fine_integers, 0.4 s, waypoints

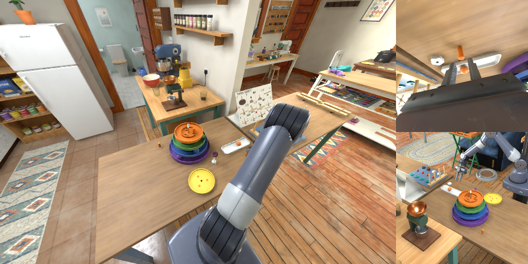R 339 -472 69, 50 -1 -87, 3 100 1, 29. Base. Head -30 42. Camera 13 110 749, 65 -37 -67, -49 -87 0
33911,-47176,6907,445,26187,-41,2909,0,0,0,-5164,7344

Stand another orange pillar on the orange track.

34781,-47172,3088,442,26187,-40,2909,-3,-3,1,-5158,7345
